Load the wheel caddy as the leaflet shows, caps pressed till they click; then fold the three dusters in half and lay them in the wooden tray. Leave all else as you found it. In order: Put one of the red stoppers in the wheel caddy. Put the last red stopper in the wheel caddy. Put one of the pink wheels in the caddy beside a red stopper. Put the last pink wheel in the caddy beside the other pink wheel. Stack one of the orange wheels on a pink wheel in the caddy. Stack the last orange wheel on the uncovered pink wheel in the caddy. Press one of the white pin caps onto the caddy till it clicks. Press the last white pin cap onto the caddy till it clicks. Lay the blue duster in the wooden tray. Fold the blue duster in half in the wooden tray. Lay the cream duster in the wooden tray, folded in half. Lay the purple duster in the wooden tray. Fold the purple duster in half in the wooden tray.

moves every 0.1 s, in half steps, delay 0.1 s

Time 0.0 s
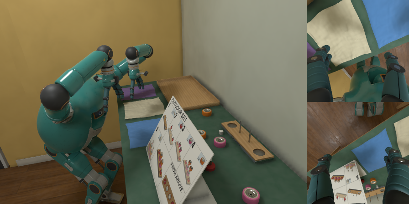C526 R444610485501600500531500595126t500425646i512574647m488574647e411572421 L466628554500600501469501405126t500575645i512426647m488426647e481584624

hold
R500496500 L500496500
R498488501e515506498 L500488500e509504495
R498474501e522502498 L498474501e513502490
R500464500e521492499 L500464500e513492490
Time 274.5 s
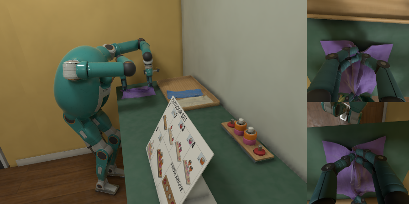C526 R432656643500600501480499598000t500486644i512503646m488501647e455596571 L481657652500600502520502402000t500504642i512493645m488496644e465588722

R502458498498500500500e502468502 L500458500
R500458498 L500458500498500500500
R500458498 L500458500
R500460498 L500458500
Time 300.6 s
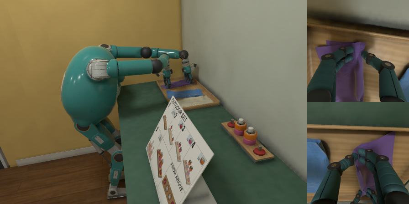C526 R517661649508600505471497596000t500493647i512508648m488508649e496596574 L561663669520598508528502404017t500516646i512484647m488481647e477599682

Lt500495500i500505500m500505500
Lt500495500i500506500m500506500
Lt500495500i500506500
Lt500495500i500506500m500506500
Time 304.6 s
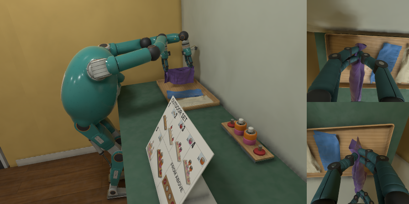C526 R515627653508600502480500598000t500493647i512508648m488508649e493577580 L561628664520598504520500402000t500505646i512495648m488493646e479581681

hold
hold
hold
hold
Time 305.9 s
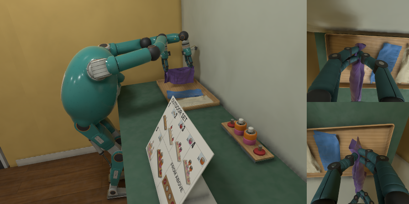C526 R515627653508600502480500598000t500493647i512508648m488508649e493577580 L561628664520598504520500402000t500505646i512495648m488493646e479581681

R505500479498500499500 L504500478500502497500
R507500466500500497500 L506500465498500496500
R507502460498500496500 L508502459499500494500
R508504461 L509504460497500493500
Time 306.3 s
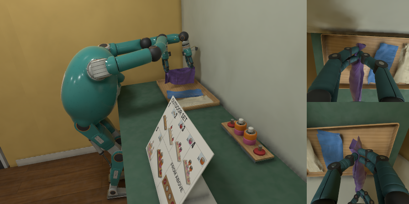C526 R516627648510600501480501598000t500493647i512508648m488508649e495578576 L562628659522597503520499402000t500505646i512495648m488493646e479581680

R508506469497500498500 L508506469497500493500
R504506481497500498500 L504508481497500493500
R501510491495500496500 L503510490497500493500e500518510
R502522497495500496500 L501522498496500495500
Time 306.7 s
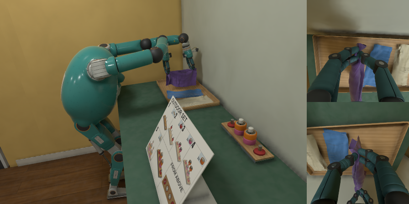C526 R518628642512599499480503598000t500493647i512508648m488508649e497578570 L564630653527596502519496402000t500505646i512495648m488493646e479582678

R502532501495500496500 L500534503495502496500
R499532504498500496500 L501534506
R499528509498500496500e497504510 L500526510496500499500
R495520516498500496500 L498520516494500498500
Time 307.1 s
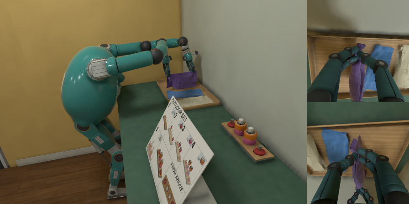C526 R518634642514599496480506598000t500493647i512508648m488508649e497581571 L564635653529596499519494402000t500505646i512495648m488493646e479587681

R494514525498500496500 L497514525494500498500
R494510533498500496500 L494510533494502501500
R490510537498500496500 L493510537494502501500
R492510539499500494500 L493510540494500501500
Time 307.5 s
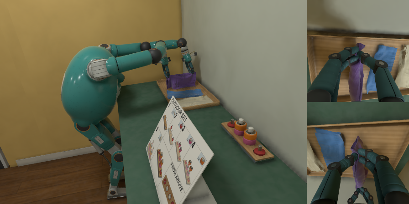C526 R517638648517598495481509598000t500493647i512508648m488508649e495581577 L563639659529595495518489402000t500505646i512495648m488493646e477590687

R492510539499500494500 L495512538494500501500
R493512534498500496500 L494512535
R492514531501500496500 L494514533496502499500
R493516530501500496500 L495514531496500499500
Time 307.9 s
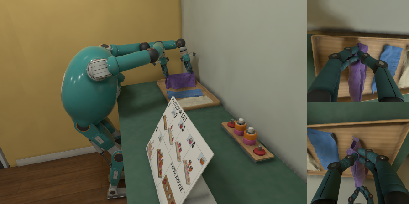C526 R515640656521598493481511598000t500493647i512508648m488508649e491582586 L562641667529595491518486403000t500505646i512495648m488493646e474592693

R493516530501500496500 L496516529494500501500
R493516530501500496500 L496518529
R493518530501500496500 L496518529497502500500
R494518528501500496500 L496518529497500500500
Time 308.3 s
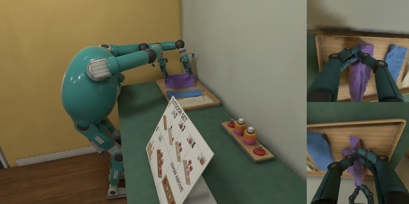C526 R514644662524597494481511598000t500493647i512508648m488508649e487584592 L561645673529595488517483403000t500505646i512495648m488493646e472594698

R494520525 L494520528496500499500
R494522525502500497500 L496520526
R495524524 L497522525497500500500
R496520519503498500500 L498522520
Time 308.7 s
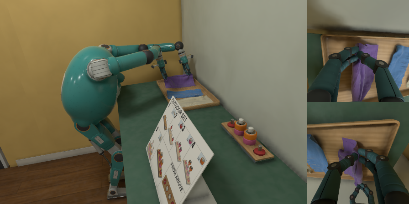C526 R513648668526596495482510598000t500493647i512508648m488508649e483587598 L559649679529595486517480403000t500505646i512495648m488493646e470597701

R495518516503498500500 L497520518
R496514512 L499514512
R497510508501500498500 L500508507498500499500
L499504502
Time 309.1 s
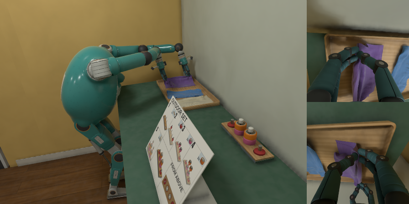C526 R512652671526596496481509598000t500493647i512508648m488508649e480590601 L559653682529595485517480404000t500505646i512495648m488493646e469599703

L500502500
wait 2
L500500500
R499502502 L499502502
R499504504 L499504504
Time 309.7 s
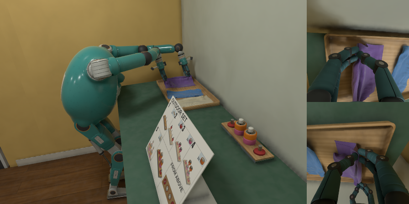C526 R512652672527596496481509598000t500493647i512508648m488508649e479590601 L559653682529594484517479404000t500505646i512495648m488493646e469599703

R497510508 L501510508
R496514509502500501500 L501514513
R495516511 L498518513
R495516511503500500500 L498518513
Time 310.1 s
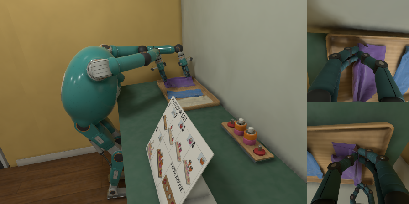C526 R512654673526596497481508598000t500493647i512508648m488508649e478591603 L559656684529594484517479404000t500505646i512495648m488493646e468600703

R495518511 L499518512
R495520511503500500500 L500518510
R496518509 L500518510
R495516506502500501500 L500518507
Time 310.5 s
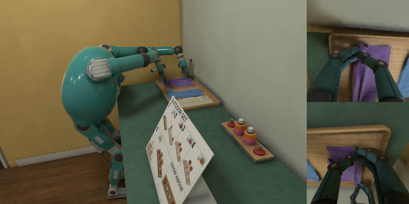C526 R511658676527596499481507598000t500493647i512508648m488508649e476594605 L558659687529594484517479404000t500505646i512495648m488493646e468602704

R496512505 L499514504
R496508505 L500510503
R498504503
R497502500 L502502501
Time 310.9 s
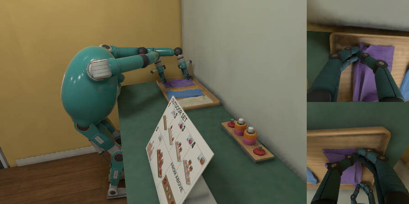C526 R511660677526596499481506598000t500493647i512508648m488508649e474595606 L558662688529595484517479404000t500505646i512495648m488493646e467603704

hold
hold
hold
R498500499502500501500t500514493i500490495m500487494 Lt500489494i500511495m500507497
Rt500508496i500494497m500492496 Lt500495497i500505497m500503499
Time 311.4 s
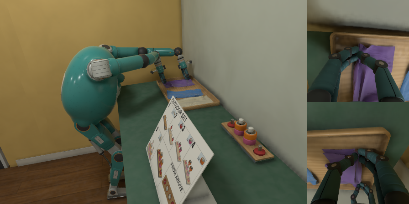C526 R510661677526596499481506598000t500493647i512508648m488508649e474595606 L558662688529595484517479404000t500505646i512495648m488493646e467603704

Rt500497498i500503499m500502498 L501498498503500500500t500506499i500495498m500496500
R498496499t500499499i500500499m500500498 L501496498t500505500i500497499m500498501
R498494499503500500500t500490499i500509499m500509498 L501494498t500513500i500488500m500490501
R501492498t500495500i500503500m500504499 L501494498502500501500t500506501i500494501m500496501
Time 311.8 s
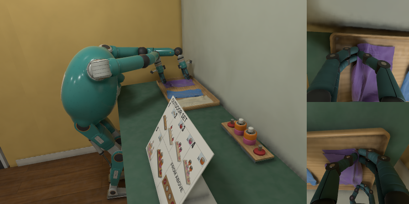C526 R510661676526597500481505598000t500491646i512509647m488508647e475595605 L558662688529595485517480404000t500508645i512493646m488491646e467603704

R502492497502500501500t500489500i500510500m500511500 L501490496506500502500t500510500i500490500m500491500
R502488497502500504500t500497500i500503500m500503500 L501488496509500501500t500503500i500496500m500497500
R502482497502498504500t500492500i500509500m500509500 L501484496509498501500t500508500i500492500m500492500
R504476495502498504500t500497500i500504500m500503500e513480489 L499478494509498504500t500503500i500496500m500497500
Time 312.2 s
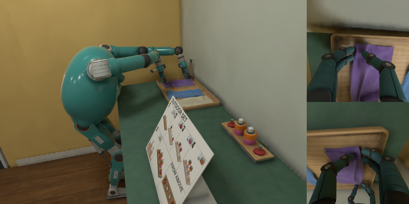C526 R510658676524597502481503598017t500482646i512516646m488516646e477594603 L558660687528595490517484403018t500518646i512484647m488483647e468602703

R503470492502500504500t500493500i500508500m500508500 L497470490511498505500t500507500i500493500m500493500
R504464491502500504500t500497500i500503500m500503500 L497466488510500507500t500503500i500497500m500497500
R504464488501500506500t500494500i500506500m500506500 L496464485508500506500t500506500i500494500m500494500
R506468485501500506500t500497500i500503500m500503500 L495466486508498506500t500503500i500496500
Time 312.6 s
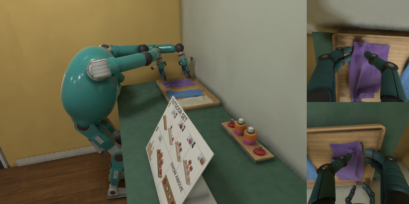C526 R511652675522597504480501598029t500476646i512523646m488522646e480590600 L558654686525597496519491402029t500524646i512478647m488478647e470597701

R507472483504500505500t500495500i500505500m500505500 L495468484505498506500t500504500i500495500m500495500
R507474480504500505500 L494470481504500508500t500503500
R510476473504500505500t500496500i500504500m500504500 L492474477503500507500t500503500i500497500m500496500
R509478470504500505500i500503500m500503500 L493474475503500507500t500503500i500497500m500497500
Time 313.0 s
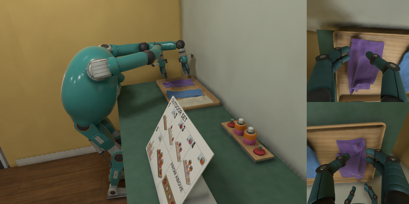C526 R512646671518598506480498598038t500472646i512527647m488527647e485587595 L557647682520598500520496402038t500528646i512473647m488473647e472593698

R508484471502500504500 L493478475504500505500
R508488476502500504500t500498500m500502500 L494482478504500505500t500502500i500498500m500498500
R507492480i500501500 L495490484
R505494486500500503500 L497494488500500503500
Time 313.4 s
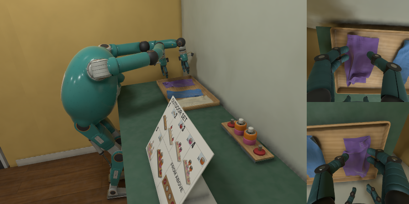C526 R514642665515599508480495598044t500469646i512530647m488530647e490586587 L555642677516599503520500402044t500531646i512470647m488470647e474590695

R502498494 L497496493
hold
hold
hold
L501502491497500500500
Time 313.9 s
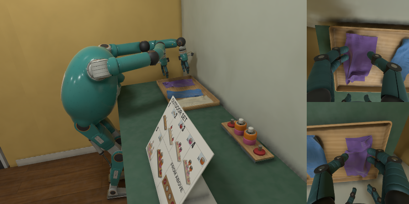C526 R514641663514599508480495598045t500468646i512530647m488530647e491586585 L554641676515599503520500402045t500531646i512470647m488470647e474589694

L502506480494500501500
L503510465492500501500
L502514457490502503500
L502518457488502503500
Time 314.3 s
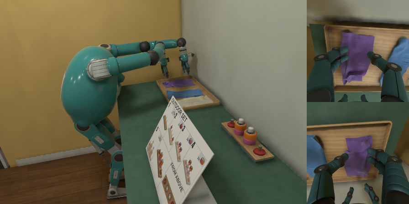C526 R514641663514599508480495598045t500468646i512530647m488530647e491586585 L555642673515599500520497402045t500531646i512470647m488470647e475590692

L501522461488500503500
L502524467488500503500
L503524472488502503500
L501526478488502503500
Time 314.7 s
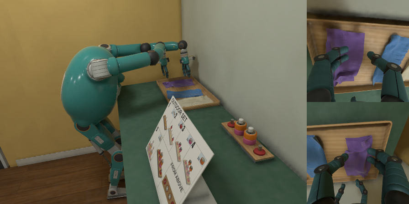C526 R514641663514599508480495598045t500468646i512530647m488530647e491586586 L555647663512599491519488403045t500531646i512470647m488470647e477593687

L502528484488500503500
L501530491490500503500
L501530496493500503500
L500530500
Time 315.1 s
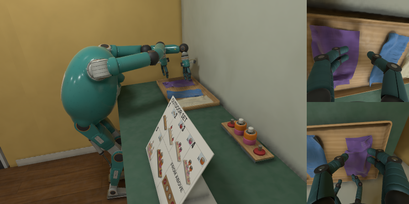C526 R514641663514599508480495598045t500468646i512530647m488530647e491586586 L555653659509598482519481404045t500531646i512470647m488470647e477596684

L502528501
L500522503
L500516500
hold
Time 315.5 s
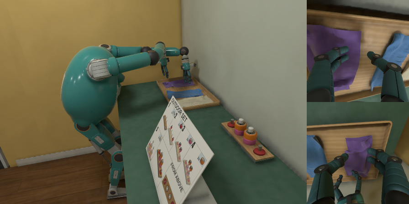C526 R514641663514599508480495598045t500468646i512530647m488530647e491586585 L555659659509598481519479404045t500531646i512470647m488470647e477599683

hold
L500500500
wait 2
L500502500
L500506500
L500510500
